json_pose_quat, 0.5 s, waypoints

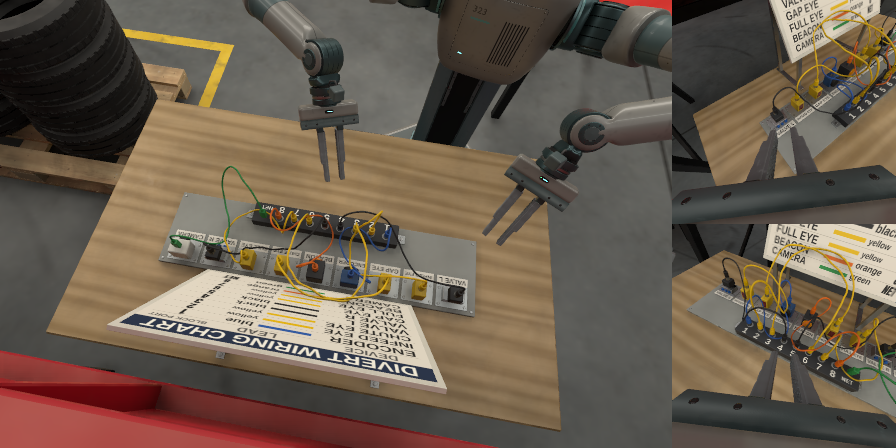R 629 -248 1006, 55 34 -76, 52 -85 0, 24. L 651 138 1034, 62 -20 -76, -31 -95 0, 24. Base. Camera 1068 -90 1773, -38 -13 -92, -37 93 2
{"right": {"position": [0.629, -0.248, 1.006], "rotation": [0.094, -0.903, -0.255, -0.333], "gripper": 0.024}, "left": {"position": [0.651, 0.138, 1.034], "rotation": [0.055, 0.926, -0.149, 0.342], "gripper": 0.024}, "base": [0.000, 0.000, 0.000]}

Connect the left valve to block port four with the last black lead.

{"right": {"position": [0.627, -0.250, 1.005], "rotation": [0.069, -0.928, -0.264, -0.253]}, "left": {"position": [0.555, 0.119, 1.083], "rotation": [0.043, 0.952, -0.153, 0.260]}}
